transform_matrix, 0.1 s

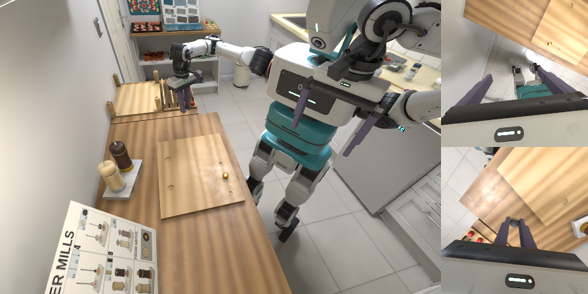R 311 -456 152, 1 1 -100, 99 10 1, 24. L 345 139 382, 0 0 -100, 0 -100 0, 128. Base. Camera 804 203 719, -53 -46 -71, -68 73 4
right matrix: -0.101 0.995 0.005 0.311 0.995 0.101 0.008 -0.456 0.007 0.006 -1.000 0.152; gripper: 0.024
left matrix: 1.000 -0.001 0.001 0.345 -0.001 -1.000 -0.001 0.139 0.001 0.001 -1.000 0.382; gripper: 0.128
base: 0.000 0.000 0.000

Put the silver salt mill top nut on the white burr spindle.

right matrix: -0.297 0.955 -0.002 0.311 0.955 0.297 -0.003 -0.476 -0.002 -0.003 -1.000 0.162; gripper: 0.012
left matrix: 1.000 0.000 0.000 0.345 0.000 -1.000 0.000 0.140 0.000 0.000 -1.000 0.382
